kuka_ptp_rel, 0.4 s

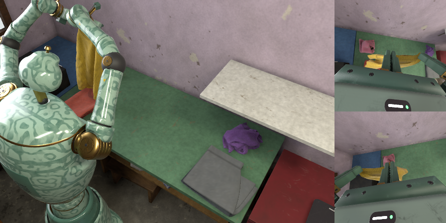R joints 138 -7 -91 63 -114 90 45, 542 138 520, 66 23 -71, 14 -97 -19, 3. L joints 116 51 -60 97 -128 112 4, 543 253 520, 65 -27 -71, -20 -96 19, 3. Torso joints 314. Base. Camera -364 -846 1296, 58 38 -72, 54 -84 0

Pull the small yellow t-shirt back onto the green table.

R: PTP_REL {A1 0.08, A2 -0.85, A3 -0.06, A4 -0.98, A5 0.06, A6 0.14, A7 -0.30}
R: GRIP(5.7)
L: PTP_REL {A1 -0.23, A2 0.52, A3 0.21, A4 0.02, A5 0.28, A6 -0.18, A7 -0.30}
L: GRIP(5.0)
SET_base({forward 6.0, left -92.6, turn_left -1.15})
